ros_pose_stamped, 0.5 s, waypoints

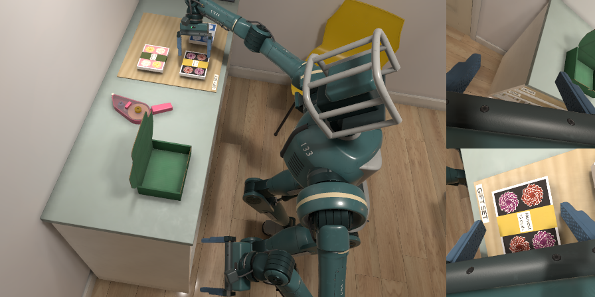R 504 -502 91, -8 52 -85, 99 -5 -12, 110. L 364 370 171, 78 -11 -62, 9 -95 29, 110. Camera 382 624 1103, -3 -55 -83, -99 -8 9
right_pose: {position: {x: 0.5040, y: -0.5022, z: 0.0911}, orientation: {x: -0.707, y: -0.652, z: -0.154, w: 0.225}}
right_gripper: {position: 0.1100}
left_pose: {position: {x: 0.3637, y: 0.3702, z: 0.1711}, orientation: {x: 0.893, y: 0.105, z: 0.423, w: 0.114}}
left_gripper: {position: 0.1100}

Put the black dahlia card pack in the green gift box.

right_pose: {position: {x: 0.5022, y: -0.5066, z: 0.0504}, orientation: {x: -0.712, y: -0.650, z: -0.147, w: 0.223}}
left_pose: {position: {x: 0.3638, y: 0.3702, z: 0.1711}, orientation: {x: 0.893, y: 0.105, z: 0.423, w: 0.114}}
